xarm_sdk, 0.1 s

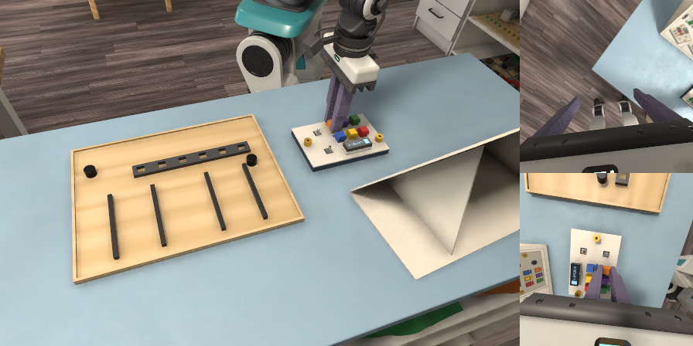R 252 -432 39, 0 0 -100, -68 73 0, 17. L 441 0 234, 0 0 -100, 0 -100 0, 128. Base. Camera 342 -1037 552, -25 60 -76, 91 41 3
right.set_servo_cartesian([251.9, -431.9, 39.5, 179.9, -0.2, -137.2])
right.set_gripper_position(116)
left.set_servo_cartesian([440.5, 0.3, 234.0, 179.9, 0.0, 0.1])
left.set_gripper_position(850)
base.move(0.0, 0.0, 0.0)

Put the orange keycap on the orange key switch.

right.set_servo_cartesian([251.9, -432.0, 29.5, 179.8, -0.2, -137.2])
right.set_gripper_position(3)
left.set_servo_cartesian([440.8, -0.3, 233.8, 180.0, 0.0, 0.1])
base.move(0.1, -0.1, 0.0)
